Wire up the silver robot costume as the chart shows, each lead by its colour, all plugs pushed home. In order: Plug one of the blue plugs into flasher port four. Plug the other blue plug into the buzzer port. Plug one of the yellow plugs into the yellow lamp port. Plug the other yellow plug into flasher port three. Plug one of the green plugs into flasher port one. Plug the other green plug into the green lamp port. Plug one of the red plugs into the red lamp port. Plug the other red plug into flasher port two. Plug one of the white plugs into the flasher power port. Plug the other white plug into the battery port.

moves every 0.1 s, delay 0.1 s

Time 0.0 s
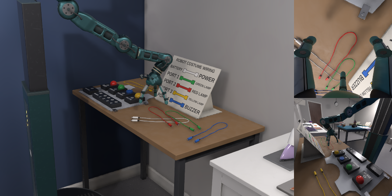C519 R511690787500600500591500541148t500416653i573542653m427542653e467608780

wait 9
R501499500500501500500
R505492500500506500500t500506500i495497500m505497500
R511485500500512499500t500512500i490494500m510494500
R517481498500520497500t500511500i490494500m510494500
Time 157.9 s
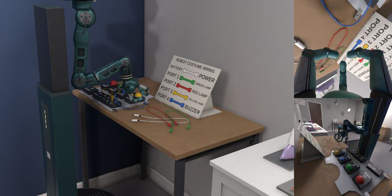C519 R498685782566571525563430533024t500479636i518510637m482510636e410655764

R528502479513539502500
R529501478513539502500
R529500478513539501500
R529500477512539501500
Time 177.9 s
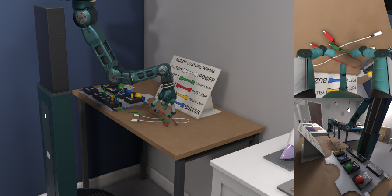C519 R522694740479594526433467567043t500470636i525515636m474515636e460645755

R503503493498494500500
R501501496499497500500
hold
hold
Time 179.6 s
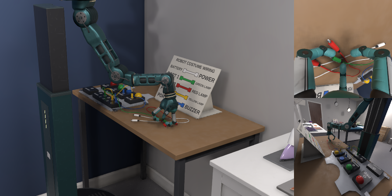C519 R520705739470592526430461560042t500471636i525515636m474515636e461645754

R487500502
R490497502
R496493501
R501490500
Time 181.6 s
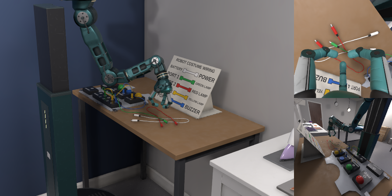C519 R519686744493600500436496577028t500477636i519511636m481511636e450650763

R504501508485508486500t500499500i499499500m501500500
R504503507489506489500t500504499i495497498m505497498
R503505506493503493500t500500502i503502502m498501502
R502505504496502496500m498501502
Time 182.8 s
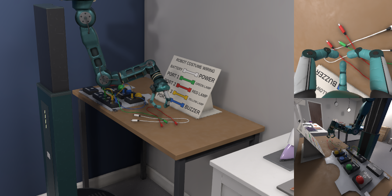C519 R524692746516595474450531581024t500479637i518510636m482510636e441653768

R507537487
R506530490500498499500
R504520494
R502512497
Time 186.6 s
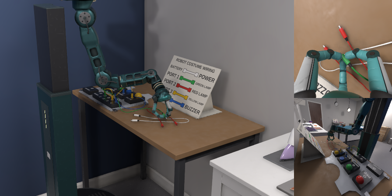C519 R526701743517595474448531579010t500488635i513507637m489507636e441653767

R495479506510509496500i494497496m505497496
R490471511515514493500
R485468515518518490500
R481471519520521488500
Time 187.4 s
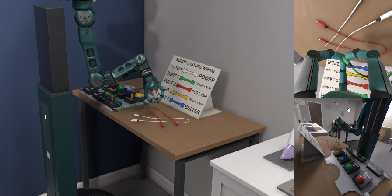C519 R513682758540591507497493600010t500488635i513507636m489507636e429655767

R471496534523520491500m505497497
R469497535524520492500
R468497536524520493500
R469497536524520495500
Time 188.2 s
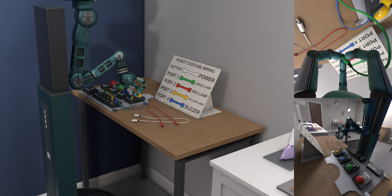C519 R491678787566569528540435564010t500488635i513507636m489507636e405654760

R481492543526519503500
R484494545524519506500
R487496548523520508500
R490498551521521511500
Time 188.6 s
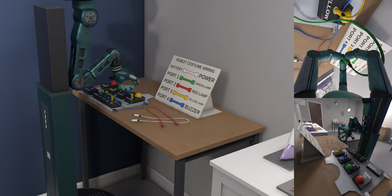C519 R483674805572562531557422525010t500488635i513507636m489507636e405654754

R491500553519521514500
R491501555516522517500
R491502556513523518500
R489502555509523519500
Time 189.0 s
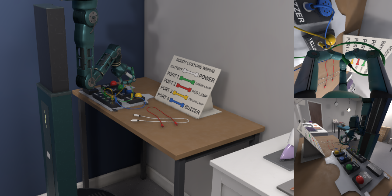C519 R479674827568569524573433485010t500488635i513507636m489507636e417656762

R486502552506523520500
R482504546504524521500
R478508539502524521500
R475514529499523521500
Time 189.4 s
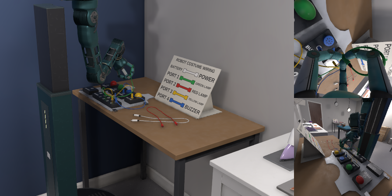C519 R471677849549587506577460450010t500488635i513507636m489507636e430653785

R473519519498523521500
R473525508498523520500
R474529501498522518500
R478528495498518514500
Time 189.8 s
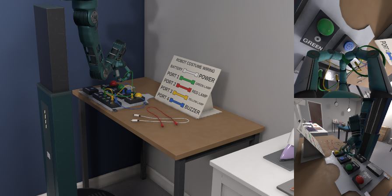C519 R460686853525596492567476430010t500488635i513507636m489507636e432651791

R484523493499514510500
R490517493500510506500
R494511495501506504500
R497506498501503502500
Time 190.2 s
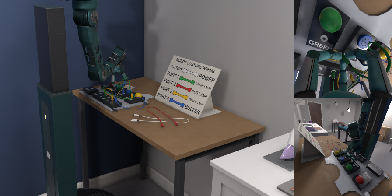C519 R454695850510599486555483418010t500488635i513507636m489507636e431652787

hold
R500501499
hold
hold
hold
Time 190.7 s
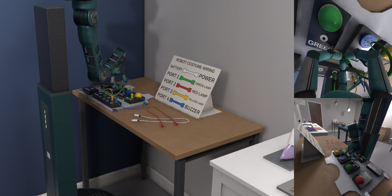C519 R453696850509599487554484417010t500488635i513507636m489507636e430653786

R500505501t500504497i491495494m508495494
R499510502t500506496i489494492m510494492
R498512503
R498511504500499500500m510494493
R497507506
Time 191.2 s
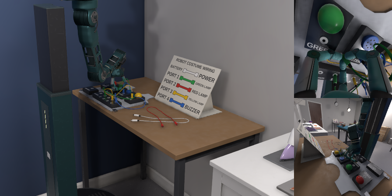C519 R453700851509599487554484418009t500488635i512507636m489506635e430653786

R495503508
R495499508502500501500
R495496507504500502500
R495495507506500504500
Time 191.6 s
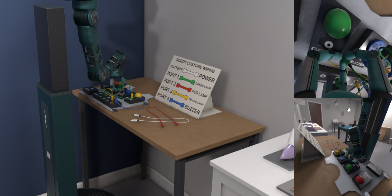C519 R451701854508599488555485418009t500489635i512507636m489506636e430653787

R495495507507500505500
R496495506507500505500t500503498i488493493m511494493
R497493505507500504500
R498489504t500503499
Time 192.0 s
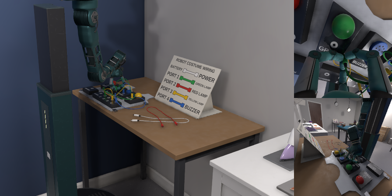C519 R450699856502600497555497417007t500492633i513507637m489507637e430653785

R498485504502501501500i487493491m512493491
R499486508500508501500m512493491
R500487513500516501500
R500492515500521500500
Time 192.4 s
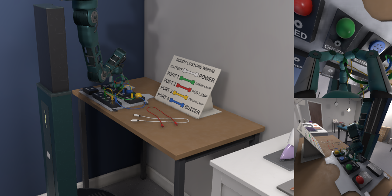C519 R449694858500600500552500414007t500492633i512507637m489506637e430653786

R500497514500521500500
R500501512500518500500
R500502509500514500500
R500502506500509499500
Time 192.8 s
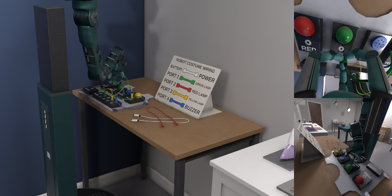C519 R449692864499600500525500403007t500492633i512507637m489506637e430652788

R500502505501505499500
R500502503
R500502501500501500500
hold
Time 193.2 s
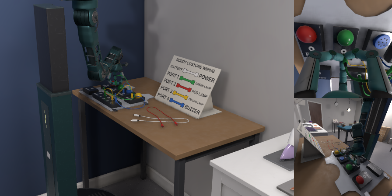C519 R449693866500600500516500401007t500492633i512507637m489506637e429652789

hold
hold
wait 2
R499502499498500500500
R499505499495500500500
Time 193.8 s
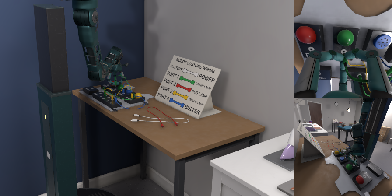C519 R449693866500600500516500401007t500492633i512507637m489506637e429652789

R498507500493500501500
R498508500493500501500
R499507500494500501500
R500506500497500500500
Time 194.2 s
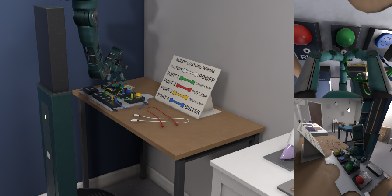C519 R448696865499600490516490402007t500492633i512507637m489506637e430651792

R500504500
R500505499
R500505499
R500506499
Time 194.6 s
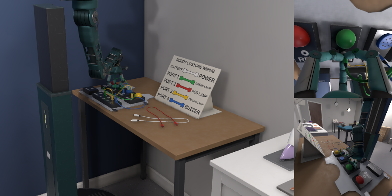C519 R448698866499599489516489402007t500492633i512507637m489506637e430651794

hold
hold
hold
R500505500498500500500t500507496i483490487m516491487
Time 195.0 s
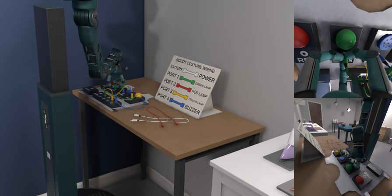C519 R448699866499599489516489402007t500492633i512507637m489506637e430651793

R500506501496500500500t500508495i482490485m518490485
R500507501
R500509500
R500511500
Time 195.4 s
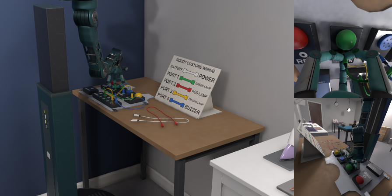C519 R448699866499599486516486402007t500492633i512507637m489507637e430650795

R500511500
R500509500
hold
hold
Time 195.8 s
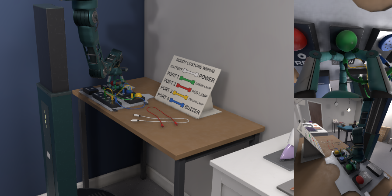C519 R448700866499599486516486402007t500492633i512507637m489507637e430650795

R500504500t500507496i483490487m517490487
R500500499t500501499i490494493m510494493
Rt500493502i500500498m499500498
Rt500490503i503502499m496502499
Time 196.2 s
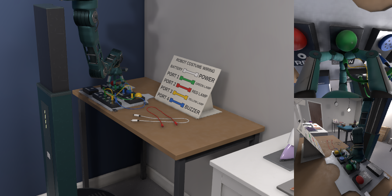C519 R448700866499599485516486402008t500491633i512507636m489507637e430650795

Rt500490504i504502500m495503500
Rt500495502i504502501
Ri502501500
R500500501m500500501
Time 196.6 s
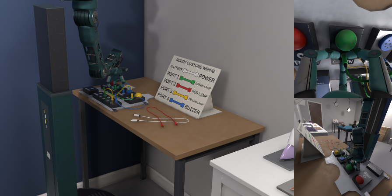C519 R448700865499599485516486402020t500482637i516509636m484509637e430650795

Ri499500500m501500500
hold
hold
R500493500t500497500i502501500m498501500
R500485500t500496500
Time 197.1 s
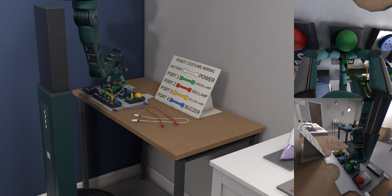C519 R448700865499599485516486402020t500482637i516509636m484509637e430650795

R500473500t500498500
R503464498499499499500
R519464489497491495500t500501500
R536471478495483490500
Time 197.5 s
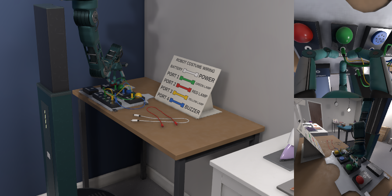C519 R448690865500599485516486402024t500479637i517510636m483510637e431649797

R548480470493477487500
R552488466491474486500
R554496464491473486500
R553501463491473486500
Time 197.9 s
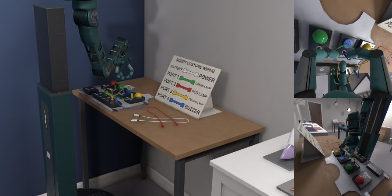C519 R467680854522596481541473413024t500480637i518510636m482510637e435649796

R552504462491473485500
R550506460490473486500
R548508458489473487500
R546510457488473488500
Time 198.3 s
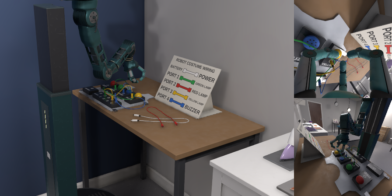C519 R490681838548586483563453439024t500480637i518510636m482510637e437651789

R542511456486473489500
R539510455485473490500
R534510454484473493500
R530510454483474495500
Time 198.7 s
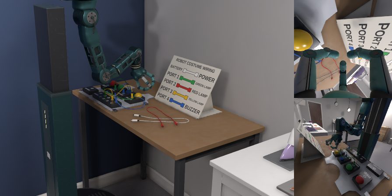C519 R510686817567574492572433482024t500480637i518510636m482510637e436653778

R526509454482474498500
R522508455481475500500
R518507456481475502500
R514505458481475504500
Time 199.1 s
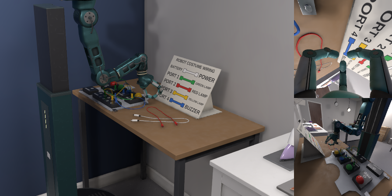C519 R520689801570571500570432521024t500480637i518510636m482510637e436654774

R511502459481476506500
R509499460480476508500
R506497460481477510500
R503496461481478512500
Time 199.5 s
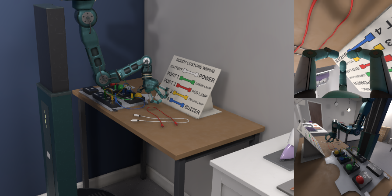C519 R525690783563578504560448561024t500480637i518510636m482510637e438654772

R501495461481478513500
R499493461482478514500
R497492461482479516500
R497492461482480517500
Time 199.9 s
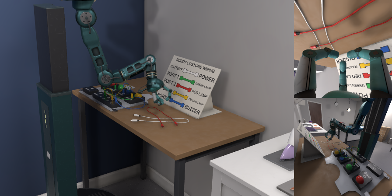C519 R525688766546589501542478588024t500480637i518510636m482510637e443653770

R496493462482480517500
R495494463483481518500
R494497464484482518500
R495499466485483517500
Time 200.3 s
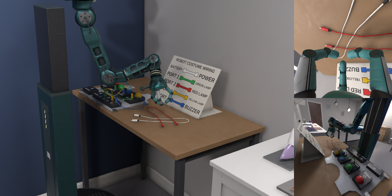C519 R522685748521597486512512599024t500480637i518510636m482510637e449651768

R495502471487486514500
R496504478490489511500
R497504486493493507500
R498503492496495504500
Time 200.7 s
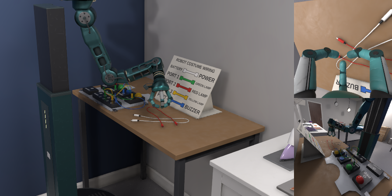C519 R520686737507596473491527596024t500480637i518510636m482510637e450651767

R499502496
R499501498499499501500
hold
hold
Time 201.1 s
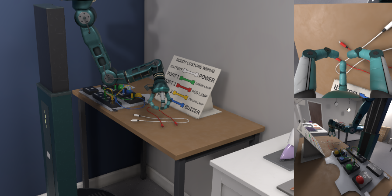C519 R519687734505595470486530594024t500480637i518510636m482510637e449651767

hold
R501509498
R502519495500501499500
R503531490500502500500
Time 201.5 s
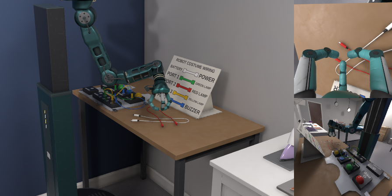C519 R519689734504595470486531594024t500480637i518510636m482510637e449651767

R503537488500503500500
R503536488
R502531491499502499500
R501520494
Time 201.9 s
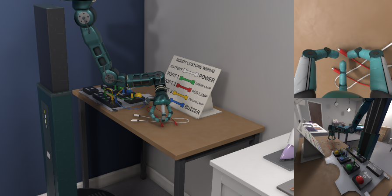C519 R521705729503595469489531594024t500480637i518510636m482510637e451650765

R501511497
hold
hold
hold
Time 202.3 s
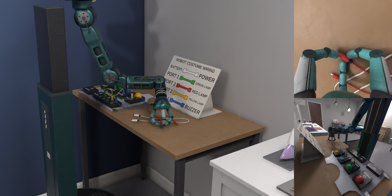C519 R521708728504595469490532594023t500480637i517510636m483510636e452650765

hold
hold
R500501501m499501500
R501501503
Ri501501501
